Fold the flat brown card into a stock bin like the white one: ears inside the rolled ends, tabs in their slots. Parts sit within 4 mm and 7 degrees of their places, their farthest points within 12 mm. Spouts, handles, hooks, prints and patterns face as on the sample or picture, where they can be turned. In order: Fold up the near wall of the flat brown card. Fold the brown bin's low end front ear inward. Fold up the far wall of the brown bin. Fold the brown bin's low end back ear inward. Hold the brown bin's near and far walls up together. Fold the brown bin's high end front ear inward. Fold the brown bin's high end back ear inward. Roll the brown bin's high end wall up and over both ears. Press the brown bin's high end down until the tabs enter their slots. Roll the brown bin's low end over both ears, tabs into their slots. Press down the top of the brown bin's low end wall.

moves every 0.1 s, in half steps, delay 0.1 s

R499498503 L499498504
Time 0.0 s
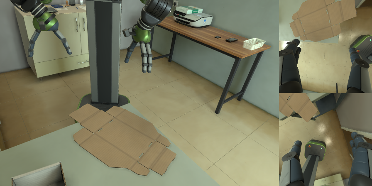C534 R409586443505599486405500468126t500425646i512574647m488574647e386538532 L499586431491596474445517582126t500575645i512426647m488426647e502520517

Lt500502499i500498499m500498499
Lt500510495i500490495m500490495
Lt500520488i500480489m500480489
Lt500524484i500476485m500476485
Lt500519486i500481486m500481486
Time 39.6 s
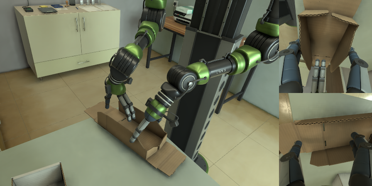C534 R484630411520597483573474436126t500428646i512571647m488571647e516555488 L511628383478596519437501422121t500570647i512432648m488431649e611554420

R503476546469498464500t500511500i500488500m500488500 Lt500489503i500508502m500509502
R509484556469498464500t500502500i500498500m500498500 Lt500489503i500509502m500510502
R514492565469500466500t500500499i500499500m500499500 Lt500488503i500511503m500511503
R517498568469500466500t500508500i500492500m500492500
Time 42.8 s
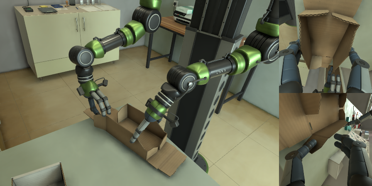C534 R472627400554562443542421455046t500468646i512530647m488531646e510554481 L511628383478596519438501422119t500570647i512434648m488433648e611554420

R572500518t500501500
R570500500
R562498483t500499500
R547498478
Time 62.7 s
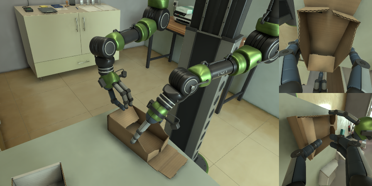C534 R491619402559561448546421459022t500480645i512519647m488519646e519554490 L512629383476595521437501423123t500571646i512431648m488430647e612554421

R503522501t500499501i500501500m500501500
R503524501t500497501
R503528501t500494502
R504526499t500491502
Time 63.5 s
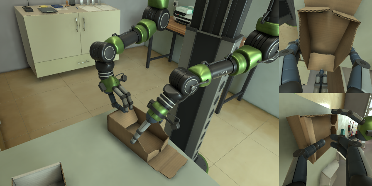C534 R491622402558562447546422459012t500491641i512520647m488520646e518554489 L512629383476595521436501423123t500571646i512431648m488430647e611554421

Rt500474506
Rt500471507
R504520499496498495500t500469507
Rt500467506
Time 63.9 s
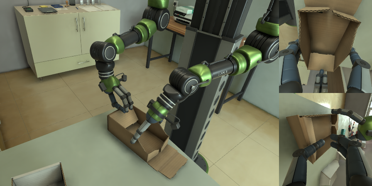C534 R491622402558563448547422458014t500489643i512520647m488520646e518554489 L512629383476595521436501423123t500571646i512431648m488430647e611554421

Rt500466505
Rt500465505
R503522501t500489504i500499500 Lt500487504i500508502m500510502
R503518501t500500501i500496499m500496499 Lt500482505i500511503m500513503
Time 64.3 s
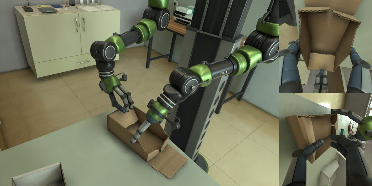C534 R491621402558563447547422459016t500487643i512520647m488520646e518554489 L512629383476595521436501423123t500571646i512432648m488431647e611554421

R503512501t500506498i500492497m500492497 Li500511503
R504498499t500506498i500489497m500489497 Lt500481504i500513503m500515503
R506482498499500496500t500489504i500499501m500500501
R503464501500500500500t500485505i500503502 Li500514503
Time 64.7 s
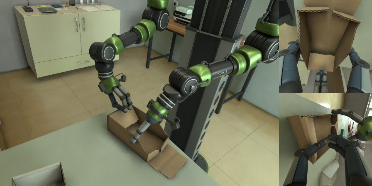C534 R491622402559561448546421459002t500492642i512512644m488512644e519555490 L512629383476595521436501423121t500569646i512431648m488430647e612554421

R497462505507500508500t500481504i500512502m500512502
R493474511514500516500t500489501i500510501
R490488514520500523500m500508501
R487498513524500526500t500490499i500512500m500512500
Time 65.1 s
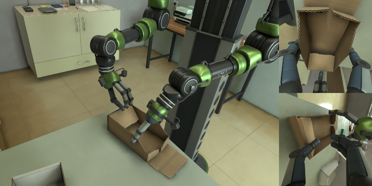C534 R490617403554569452551428454031t500475646i512523647m488523646e519554491 L512629383476595521436501423121t500569646i512431648m488430647e612554421

R487500513524500528500t500489500i500512500m500512500
R487502513525500530500
R489500512521500525500
hold
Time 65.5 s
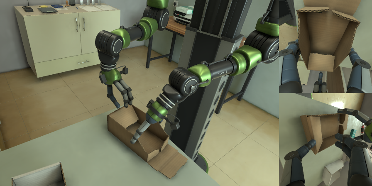C534 R487618405542583462562444445052t500465646i512534647m488534646e518554491 L512629383476595521436501423121t500569646i512431648m488430647e612554421

R499500504506500506500
R501500502
hold
Lt500484504i500515504m500517504
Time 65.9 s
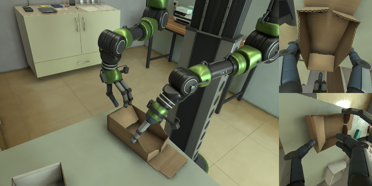C534 R487618405539585465563447443053t500464646i512535647m488535646e518554490 L512629383476595521436501423121t500569646i512431648m488430647e611554421

hold
hold
hold
R501502502
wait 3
R503532503510500511500 Lt500480504i500519504m500520504
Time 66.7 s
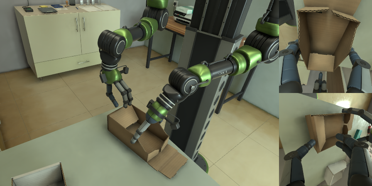C534 R487618406539585465563447443053t500464646i512535647m488535646e518554490 L512629383476595521436501423121t500569646i512431648m488430647e612554421

R504562505520502523500t500502500i500498500m500497500 Lt500473504i500524504m500525504
R506580504530502532500t500504499i500497500 Li500525504m500526504
R505576503531502534500t500503500i500497500 Lt500473504
R506556500530502532500t500505500i500495500m500495500 Lm500526505
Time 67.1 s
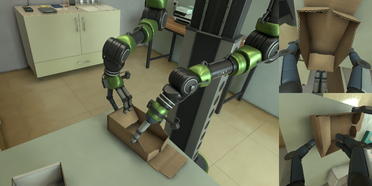C534 R487628406528593475568463437049t500466645i512533647m488533646e516555487 L512629383476595521436501423120t500568646i512432648m488431647e611554421

R506534498527500531500t500508500i500491500m500491500 Lt500480504i500518504m500519504
R504518499524500528500t500503500i500498500m500498500 Lt500493502i500506502m500506502
R503514501521500525500t500504499i500497499m500498499 Lt500501500i500499500m500499500
R501514502520500523500t500506499i500495499m500496499 Lt500502500i500498500m500498500
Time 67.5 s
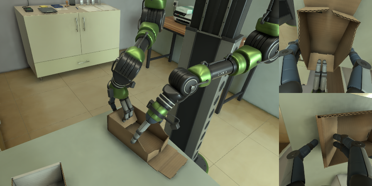C534 R487634406511599490573485433038t500472645i512528647m488528646e514554480 L512629383476595521436501423122t500569646i512431648m488430647e612554421

R499514504519500519500 Lt500503500m500497500
R499508503513500514500 Lt500501501
Rt500503499i500497500m500496500
Rt500503499i500497500m500496500
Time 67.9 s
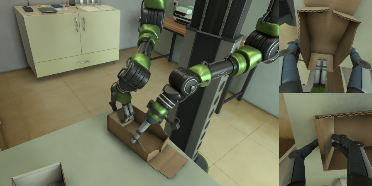C534 R487636407500600500574500432028t500478645i512523646m488524646e514554475 L512629383476595521436501423126t500573646i512428647m488426647e612554421

Rt500504499i500496500m500496500 Li500501501
R501500502t500504499i500496499m500496499
Rt500505499i500495499m500495499
R501500502t500505499i500494499m500494499 Li500502501
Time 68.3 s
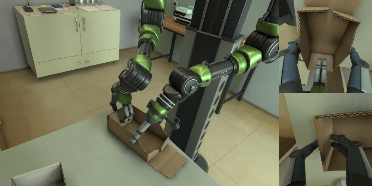C534 R487636407500600500574500432021t500482643i512520645m488520646e514554475 L512629383476595521437501423126t500573646i512428648m488426647e612554421

Rt500505499i500494499 Lt500498501
Rt500506498i500494499m500495499
Rt500508498i500494499m500494499 Li500503501
Rt500508498i500494499
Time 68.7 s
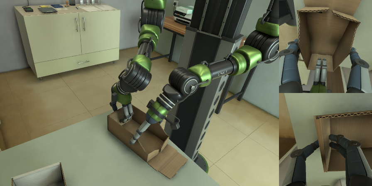C534 R486637407500600500574501432014t500484643i512516645m488516645e514554475 L512629383476595521436501423126t500573646i512428648m488426647e612554421

Rt500509497i500494498m500494498 Lt500498501
Rt500510497i500493498m500494498
Rt500511496i500492497m500493498 Li500503501
Rt500511496 Lt500497501
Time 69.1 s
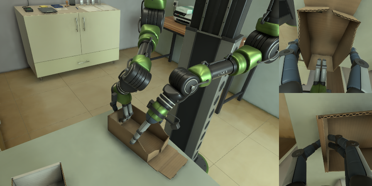C534 R486637407500600500574501432007t500488643i512512645m488512645e514554476 L512629383476595521436501423126t500574646i512429648m488426647e612554421

Rt500511495i500492497m500493498
Rt500512495m500493498
R502502499500500500500t500513494i500491497 Lt500497501
R502508499503500501500t500514494m500492497
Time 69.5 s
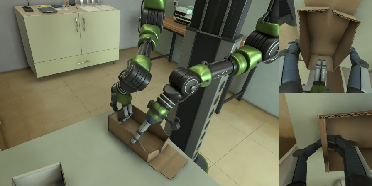C534 R486637407499600500574501432004t500489643i512511644m488510645e514554475 L512629382476595521436501423126t500573646i512429648m488426647e612554421

R502514499503500503500t500515493i500490496m500491496
R502518499504500505500
R502520499504500505500t500516493i500489496m500490496
R502522499504500505500i500488496m500489496
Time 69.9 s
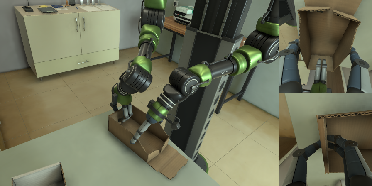C534 R486637407497600502573504432003t500489642i512510644m488510644e514553474 L512629383476595521436501423126t500573646i512430648m488426647e611554421

R502524499506500504500t500517492i500487495m500488495
R502528499506500504500
R503530501506500504500t500518492i500487495m500487495
R503530501506500504500t500519491i500486495 Li500501500
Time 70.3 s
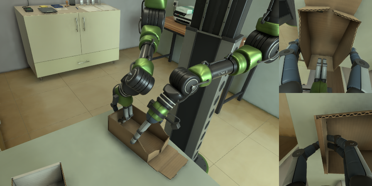C534 R486638407494600505573508432003t500489642i512509643m488509643e514553471 L512629383476595521436501423126t500573646i512430648m488426647e611554421

R501530502 Lt500496501
R501530502 Lt500496502
hold
hold
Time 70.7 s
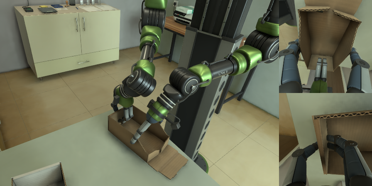C534 R487638407492599507573510432003t500489641i512509643m488509643e514553470 L512629383476595521437501423126t500573646i512430648m488426647e611554421

Lt500495502
Lt500500499i500497499m500508500
R501530502 Lt500497501i500500499m500503501
Lt500495502i500502501m500503502
Lt500492503i500505501m500502502
Lt500493502i500503501
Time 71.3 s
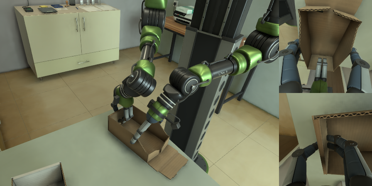C534 R487638407492599507573510432003t500489641i512509643m488509643e514553470 L512629383476595521437501423126t500574646i512430648m488429648e611554421

Lm500504501
R501532502 Lt500493502i500503501m500505501
Lt500492503i500504501
Lt500491503i500505501m500505501
Lt500490503m500506501
Lt500489503i500505501m500507502
Lt500488503i500506501
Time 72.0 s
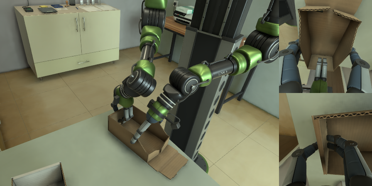C534 R487638407492599507573511432003t500488641i512509643m488509643e514553470 L512629383476595521437501423123t500571646i512432648m488430647e611554421

Rt500511496i500493498m500493498 Lt500488504i500507502m500508503
R499526503t500501500i500499500m500499500 Lt500487504i500508502m500510503
R499518503499498496500t500499500i500501500m500501500
R497504505493498492500t500498501i500503501m500503501 Lt500485504i500510503m500511503
R496482506486500484500t500499500
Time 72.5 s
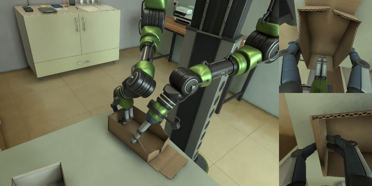C534 R487640407494600506573508433007t500486642i512510643m488510643e514553471 L512629383476595521437501423123t500571646i512432648m488430648e612554421

R496462508477500476500 Lt500484504i500512503m500514503
R496450508471500470500 Lt500484504i500514503m500515503
R497444510468500467500t500502499 Lt500483505i500515504m500516504
R496444508467500465500i500499499
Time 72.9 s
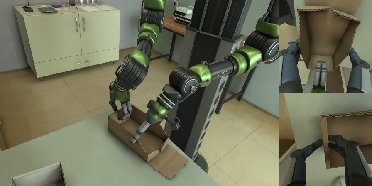C534 R486632407510599491573486433009t500485642i512512644m488512644e515554482 L512629383476595521437501423122t500570647i512432648m488430647e612554421

R496446506467500465500t500502500m500499499 Lt500481504i500516503m500517504
R496450506467500465500 Lt500479504i500517503m500518504
R497452503465500465500
R501456502465500465500 Lt500478504i500519504m500520504
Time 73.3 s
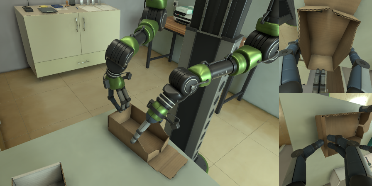C534 R486623407530591472567459438007t500487642i512512643m488511643e517554489 L512629383476595521436501423121t500569647i512432647m488430647e612554421

R506464498467500465500t500496502i500505502m500505502
R512474492467500465500t500494503i500507503m500507503 Lt500477505i500521505m500522505
R520486483467500465500t500493503i500507503m500507503 Lt500476505i500522505m500523505
R526494478468500467500t500495502i500505502m500505502 Lt500475505i500523504m500524505
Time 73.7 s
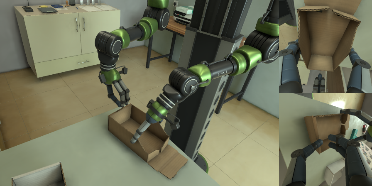C534 R488618406548576456556435449018t500482644i512517646m488517646e520554492 L512629383476595521436501423121t500569646i512432648m488430647e612554421

R526498476471500470500 Lt500473505
R520500483478500478500 Li500524504m500525505
R511500490487500486500t500499500i500501500m500501500
hold
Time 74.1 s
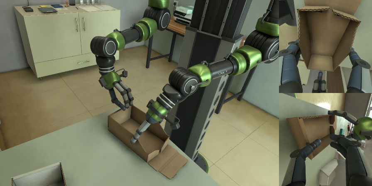C534 R491618402558561446545421459023t500479645i512520647m488520646e520554491 L512629383476595521436501423120t500569646i512432648m488430647e612554421

Rm500501500
hold
hold
R503510501
R503520501
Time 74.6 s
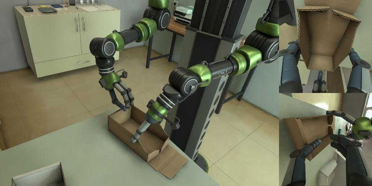C534 R492618402559560446544420460024t500479645i512520647m488520646e520554491 L512629383476595521436501423120t500569646i512432648m488430647e612554421

R503526501
R501524502
R501522502
R503524501t500495502 Lt500480505i500518504m500519504
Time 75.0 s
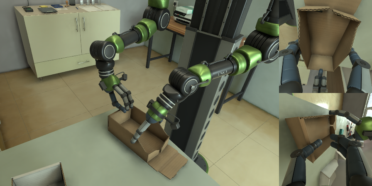C534 R491621402559560446544420459018t500485643i512520647m488520646e519554490 L512629383476595521436501423120t500569646i512432648m488431648e611554421

R504522501500500500500t500491503 Lt500493502i500506502m500506502
R506520498t500487504 Lt500501500i500499500m500499500
Rt500484505 Lt500501500i500498500m500498500
R506520498t500480506 Lt500501501i500498500
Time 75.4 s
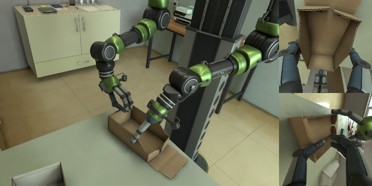C534 R491622402558561446546421459013t500490641i512520647m488520646e519554490 L512629383476595521436501423126t500572646i512430648m488429647e611554421

Rt500478506
Rt500476507
Rt500473507 Lt500498501
Rt500471507
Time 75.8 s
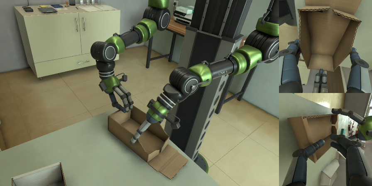C534 R491622402557562446546422458014t500489642i512520647m488520646e519554490 L512629383476595521437501423126t500574646i512429648m488428647e611554421

Rt500470506 Lt500497501
Rt500468505
Rt500467505 Lt500496501
Rt500465505
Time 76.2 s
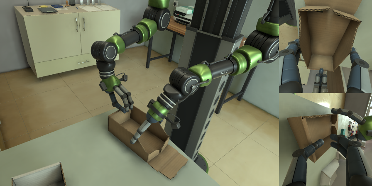C534 R491622402557562446546422458017t500486644i512520647m488520646e519554490 L512629383476595521437501423126t500574646i512429648m488429647e611554421

R504522501t500464504
Rt500463504 Lt500496502
Rt500463503
Rt500470504i500499500
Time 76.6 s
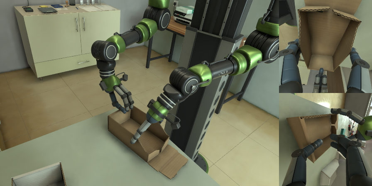C534 R491621402557563446546422458020t500483645i512520647m488520646e519554490 L512629383476595521436501423126t500573646i512429648m488428647e611554421

Rt500493502m500499500 Lt500496502
R503522503t500503499i500495499m500495499 L497500499
R504518501t500509497i500491497m500491497 L501488497
R506508500t500507498i500489497m500490497 L504470494t500496501
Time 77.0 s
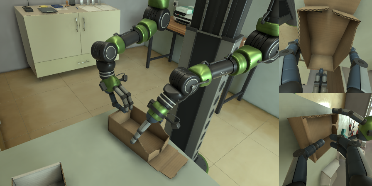C534 R491623402557562447546422458007t500492641i512516646m488516645e519555490 L512629383476595521437501423126t500572647i512429647m488428647e612554421

R508490497t500489504i500501501m500500501 L510452492502496499500t500496501
R506466500t500484506i500504502 L513444489506494498500t500500499i500498500m500499500
R506446500498496501500t500482506 L520454489514486497500t500492503i500508503m500508503
R504438501496490506500t500491503 L523474488521478495500t500481505i500519505m500518505
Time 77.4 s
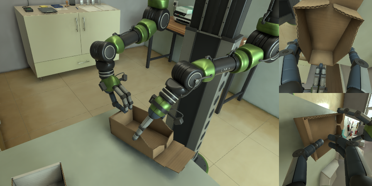C534 R492619402558561447545421459017t500481646i512515646m488515646e520554491 L514621381476594523439504421126t500570647i512427647m488428647e613554422

R506440498494480515500t500491500i500510501m500510501 L523490488525470494500t500471505i500526505m500524505
R506448494494472521500t500496499i500508501m500508501 L523502488529466492500t500472505
R508460491494466525500t500496499i500509500m500509500 L523506488531464492500
R509470490493462528500t500494500i500508500m500508500 L524508490531464492500m500522504
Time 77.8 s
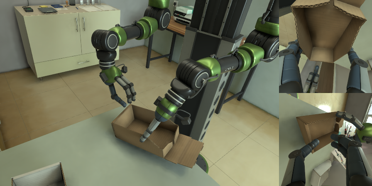C534 R493610401559566453558425469032t500474646i512523647m488523647e520554492 L518620379475591533455520413120t500568648i512430648m488430648e612554423

R510484492491462529500t500494500i500507500m500507500 L524508490531464492500
R510498492491460529500t500492500i500509500m500509500 L523506488531464492500
R510508492491462529500 L523506488531464492500
R510514492493462528500t500493500i500507500m500507500 L521508489528464490500
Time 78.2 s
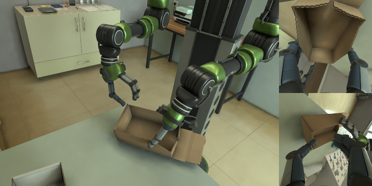C534 R494608400557573463575435488049t500466646i512533647m488533647e520554492 L521621377470585544476538411120t500568648i512430648m488430648e609554422

R510516492493462528500t500494500i500506500m500506500 L521508489528462490500
R510518492493462530500t500493500i500507500m500507500 L521508487528462490500
R510518492491462530500t500494500i500507500m500507500 L521508487528462490500
R510518492491462529500t500487500i500514500m500513500 L521508487528462490500
